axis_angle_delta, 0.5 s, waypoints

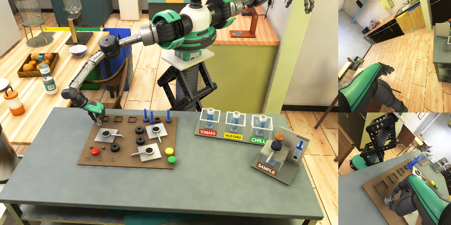R 14 -664 48, 0 -1 -100, 40 92 -1, 8, tips 15 29 124, 17 61 126, 7 44 66, -10 41 59, -21 40 53. L 381 399 465, 0 0 -100, -100 0 0, 96, tips 15 12 123, 21 -106 124, 4 -106 125, -13 -107 122, -28 -104 102. Base. Camera 1083 -1080 985, -59 49 -64, 65 76 -1

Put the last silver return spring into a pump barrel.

right position: 5.6 4.6 6.2; rotation: 0.07 -0.81 -0.59 0.8; gripper: 0.0; thumb: 0.2 1.4 -0.4; index: 0.1 -1.4 -0.5; middle: 0.0 0.1 -0.3; ring: -0.1 0.2 -0.3; little: 0.0 0.1 -0.2
left position: 0.0 0.0 0.0
base: 0.0 0.0 0.0
